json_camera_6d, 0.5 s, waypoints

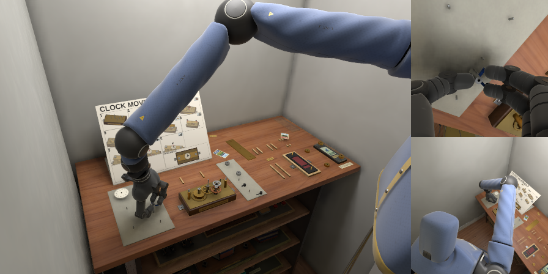R -185 248 993, 9 69 72, 43 -68 60, 13, tips 0 -19 159, 15 16 160, -15 17 161. Base. Camera 1630, 4 -85 -53
{"arm": {"position": [-0.185, 0.248, 0.993], "rotation": [-0.901, -0.253, 0.353, 0.425, -0.677, 0.601], "gripper": 0.013, "thumb": [0.000, -0.019, 0.159], "index": [0.015, 0.016, 0.160], "middle": [-0.015, 0.017, 0.161]}, "base": [0.000, 0.000, 0.000]}

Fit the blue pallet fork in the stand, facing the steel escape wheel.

{"arm": {"position": [-0.180, 0.217, 0.975], "rotation": [-0.881, -0.283, 0.379, 0.466, -0.661, 0.589], "gripper": 0.000, "thumb": [0.000, -0.014, 0.156], "index": [0.015, 0.013, 0.159], "middle": [-0.015, 0.013, 0.158]}, "base": [0.000, 0.000, 0.000]}
